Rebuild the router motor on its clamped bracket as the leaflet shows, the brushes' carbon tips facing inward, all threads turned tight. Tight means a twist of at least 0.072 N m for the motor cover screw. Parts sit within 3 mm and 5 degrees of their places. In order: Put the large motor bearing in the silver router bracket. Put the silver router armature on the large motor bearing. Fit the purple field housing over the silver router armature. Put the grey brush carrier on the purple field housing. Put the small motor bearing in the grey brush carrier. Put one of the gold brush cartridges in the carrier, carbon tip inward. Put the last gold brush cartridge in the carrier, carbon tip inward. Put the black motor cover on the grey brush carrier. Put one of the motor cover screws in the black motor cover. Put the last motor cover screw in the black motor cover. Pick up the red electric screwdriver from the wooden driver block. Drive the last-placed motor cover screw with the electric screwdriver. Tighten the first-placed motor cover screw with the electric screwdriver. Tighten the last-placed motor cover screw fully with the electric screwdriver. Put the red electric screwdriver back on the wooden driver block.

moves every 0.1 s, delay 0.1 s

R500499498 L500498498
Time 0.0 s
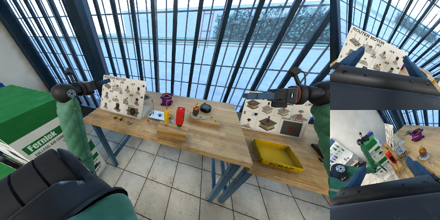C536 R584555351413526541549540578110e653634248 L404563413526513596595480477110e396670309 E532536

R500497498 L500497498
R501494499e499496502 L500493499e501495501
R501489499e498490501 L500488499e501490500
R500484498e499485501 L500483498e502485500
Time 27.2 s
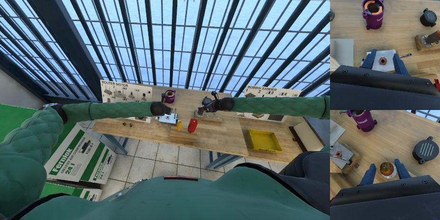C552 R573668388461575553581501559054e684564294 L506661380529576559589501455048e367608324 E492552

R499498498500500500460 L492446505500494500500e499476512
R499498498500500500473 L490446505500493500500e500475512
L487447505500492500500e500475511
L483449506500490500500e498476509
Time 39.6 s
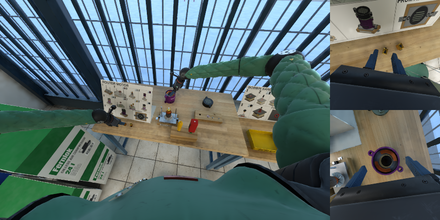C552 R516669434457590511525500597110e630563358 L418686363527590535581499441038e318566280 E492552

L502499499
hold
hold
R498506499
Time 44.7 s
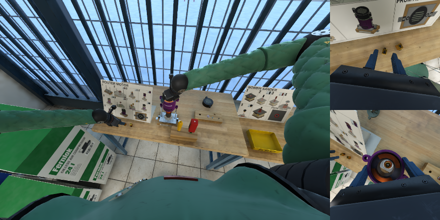C552 R507635379478590538586500550093e639544353 L418685363527590535581499441038e319566281 E492552

R501506498
R502508499
R502509499
R502515498e495511504
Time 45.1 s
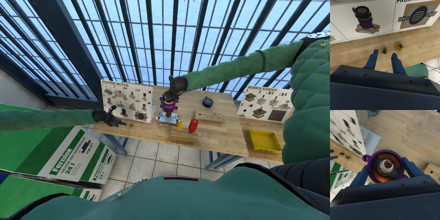C552 R507638379478590538586500550093e638547354 L418686364527590535581499441038e319566281 E492552

R501521497e494514504
R501527498e492518505 Le503499507
R501532498e492522505 Le503500507
R502534498e492521504
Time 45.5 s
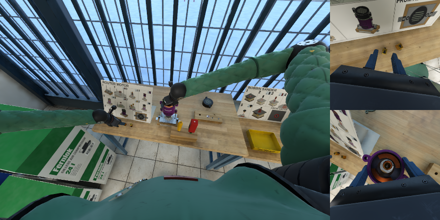C552 R507649379478590539586499550093e636553355 L418686364527590535581499441038e319566281 E492552

R502534498e493522503
R502530498e493519503
R501525497e492517503
R501516498e495512502
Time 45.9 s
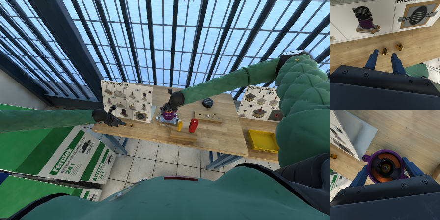C552 R507665379478590538586500550093e634563356 L418686363527590535581499441038e319566281 E492552

R501508498e495508502 Le503503505
Re496502502
R502498498
hold
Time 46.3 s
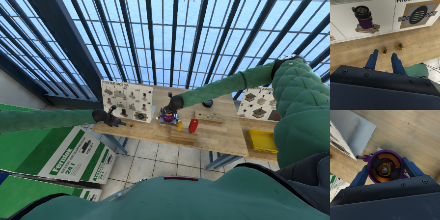C552 R507670379478590538586500550093e633566356 L418686363527590535581499441038e319566281 E492552

hold
R501500499500500500515
hold
hold
hold
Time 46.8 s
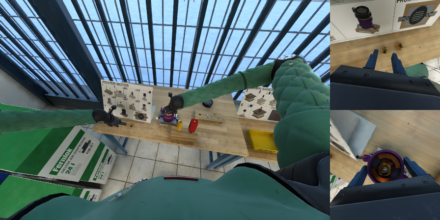C552 R507670379478590538586500550108e633566356 L418686364527590535581499441038e319566281 E492552

hold
hold
R503491496
R504481493e503491499
R504470493501499501500e506483498
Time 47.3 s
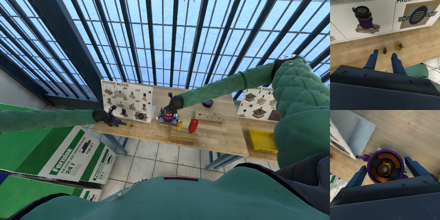C552 R508669378478590538586500550108e634566356 L418686364527590535581499441038e319566281 E492552

R503460495501498501500e507475498
R499453502501497500500e506472499
R493450510501495501500e500470501
R488451518502493501500e496468503
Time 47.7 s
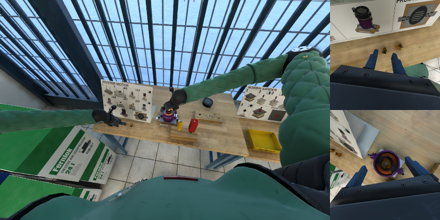C552 R508656377476589539585500552108e637556354 L418686364527590535581499441038e319566281 E492552

R485456524503492502460e493472504
R481459531503491502460e490475506
R479466533502491502460e486480508
R476471537503490503475e482482510
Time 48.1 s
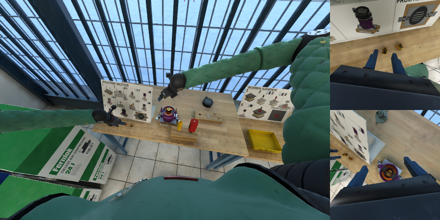C552 R501635388470587539578500562091e636543355 L418686364527590535581499441038e319566281 E492552

R474475540503489503500e479486512
R473482542503489503500e475491514
R472488543503489504500e473497515
R473496542503490504500e473503515
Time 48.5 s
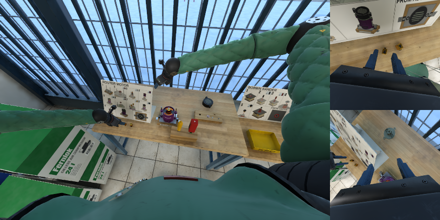C552 R490625405460584536567500574066e628536359 L418686364527590535581499441038e319566281 E492552

R473500543503489504500e469504516
R473507542503489504500e466511517
R473511542503490504500e465518517
R475518539503490504500e465524516
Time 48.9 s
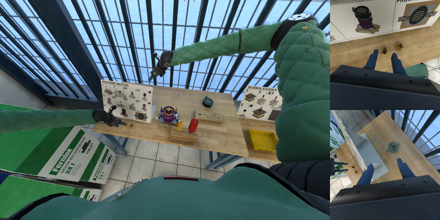C552 R477625424450581532554500584066e617537365 L418686363527590535581499441038e319566281 E492552

R477524536503490504500
R478530533502491504500
R480535530502492503500
R483541526502492503500
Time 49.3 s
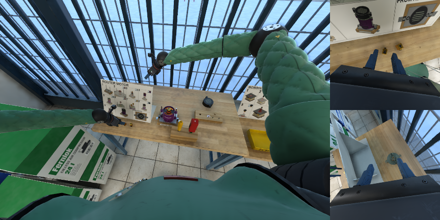C552 R466634441442577526542500591066e605547370 L418685363527590535581499441038e319566281 E492552

R486543522501493503500
R489547517501494503500
R491549513501495502500
R493552510501496502500
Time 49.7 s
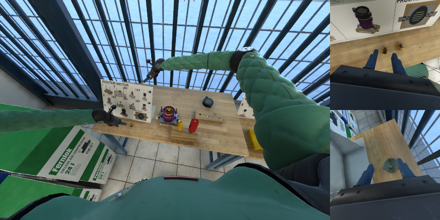C552 R459652451436574521531500595066e594569372 L419685363527590535581499441038e319566280 E492552

R495551506501497502500
R498548502501497501500
R500541500
R500529499500499501500
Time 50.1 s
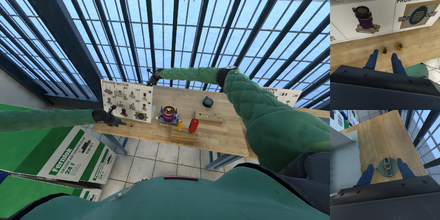C552 R456674456433572517525500597066e585589369 L419685363527590535581499441038e319566280 E492552

R500520498
R501508499
hold
hold
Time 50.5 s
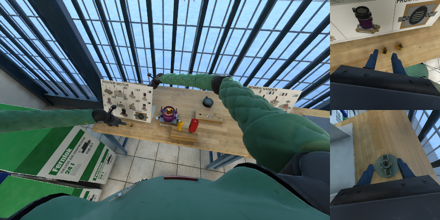C552 R456684456432572516524501597066e582597367 L419685363527590535581499441038e319566280 E492552

hold
R499505499
R496512499
R493517499e473516496
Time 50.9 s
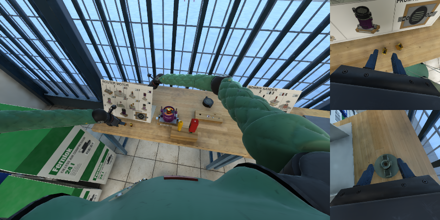C552 R455686456433572517524500597066e581597367 L419685363527590535581499441038e319566281 E492552

R494517501e472516495
R495514501e473517495
R496511499e477516495
R499504499e482512496
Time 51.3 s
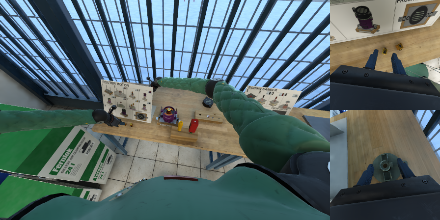C552 R453694457433572517524500597066e575603366 L419686363527590535581499441038e319566281 E492552

hold
R501497499
R500498499501500500460
R500497499501500500460
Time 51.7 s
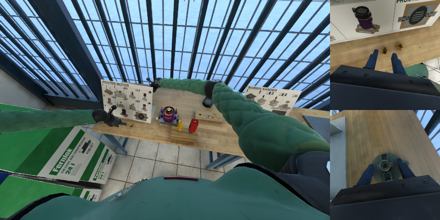C552 R452695457433572517524500597066e573604365 L419686363527590535581499441038e319566281 E492552

R501497499500500500460
R501497499500500500460
R501498499500500500460
hold
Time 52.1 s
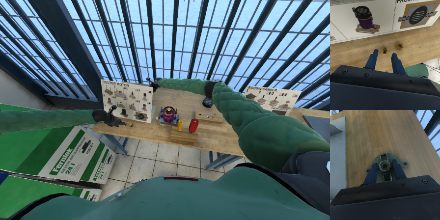C552 R452695457433572517524500597041e574604365 L419686363527590535581499441038e319566281 E492552

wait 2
R502490501500501500500
R502480504500502500500
R505468510500504500500
R508462513500506500500
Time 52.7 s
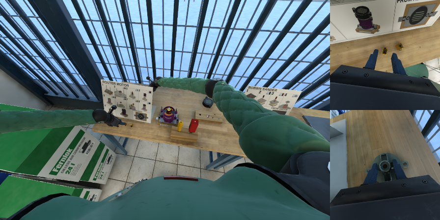C552 R452692458433572518526500597041e575602366 L419686363527590535581499441038e319566281 E492552

R513454513500509500500
R516449509500511500500
R519447502500512500500
R520450495500513499500
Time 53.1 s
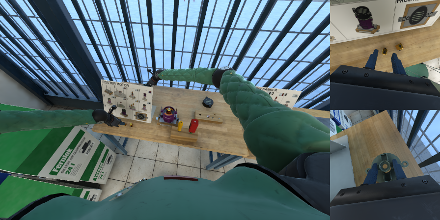C552 R457674463436572527538500592041e583585371 L419686363527590535581499441038e319566280 E492552

R521454489500514500500
R521459486500513500500e515455502
R520463483500513500500e518472498
R522466480499513499500
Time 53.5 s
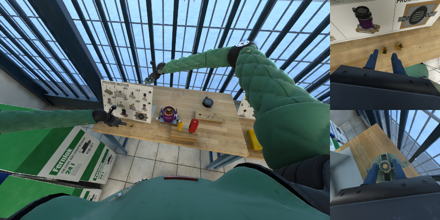C552 R465656461441572538554500584041e592558374 L419686363527590535581499441038e319566281 E492552

R523467477499514500500
R525465473500516500500
R526466469500517500500e528500490
R526468466500517500500e526497490
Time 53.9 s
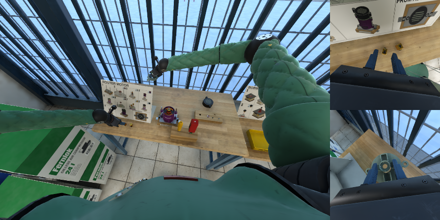C552 R475639451452572551572499569041e608553369 L419686363527590535581499441038e319566281 E492552

R526471463500517500500e522496491
R526475461499517500500e520498491
R526477460499517500500e516498492
R527482457500518500500e513500493
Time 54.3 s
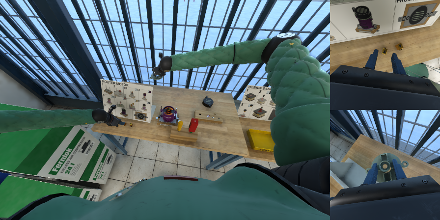C552 R486626436466572561588500548041e620550364 L418685363527590535581499441038e319566281 E492552

R528488453500518500500e510503494
R526493452499517500500e507503496
R525499452499517499500e503506498
R523507450499517499500e499511500
